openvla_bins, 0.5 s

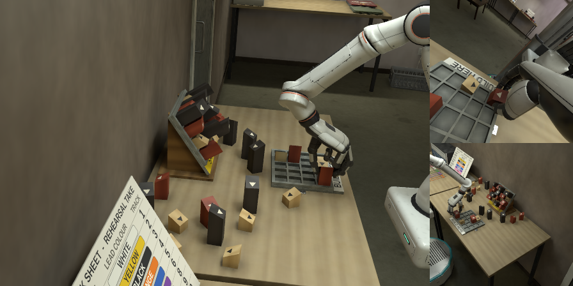R 365 88 1571, -4 88 46, 99 9 -8, 38, tips 21 36 177, 34 96 178, 9 96 178, -14 60 80, -31 60 72. Base. Camera 814, 6 -90 -44

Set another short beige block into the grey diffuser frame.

127 95 107 128 125 127 121 128 118 128 128 139 128 128 138 128 128 127 135 128 125 134 128 128 128
